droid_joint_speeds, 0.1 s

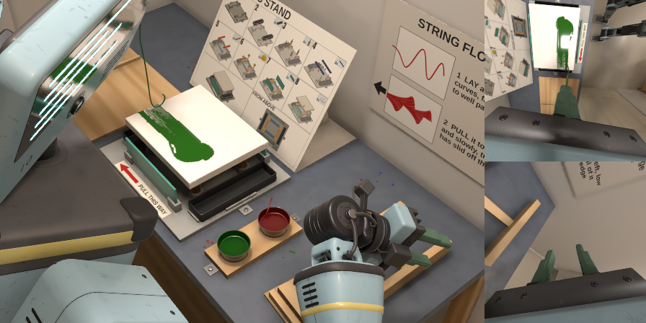R joints 73 40 -46 113 3 -95 -23, 619 -313 156, 76 -41 -50, 44 -24 87, 42. L joints 152 55 -91 96 114 -115 -53, 453 332 384, 0 0 -100, -99 15 0, 0. Torso joints 401. Base. Camera -26 -648 995, 43 58 -69, 80 -60 -1

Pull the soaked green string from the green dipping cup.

[-0.01, 0.00, -0.01, -0.01, -0.01, 0.01, 0.01, 0.62, -0.05, -0.38, 0.11, 0.19, 0.22, 0.17, 0.14, 1.00, 0.006, 0.000, 0.000, 0.00]
